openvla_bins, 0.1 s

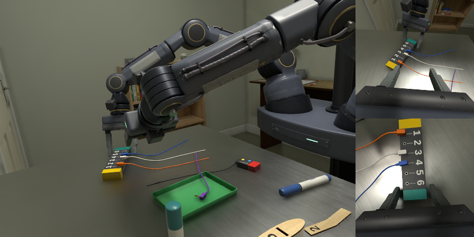R -181 108 848, 9 99 -11, -100 9 -1, 70. L -86 48 652, -27 43 86, 90 -19 38, 70. Camera 329, -9 -96 -27

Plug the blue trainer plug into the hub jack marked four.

127 121 129 132 128 128 161 128 128 128 128 128 128 162
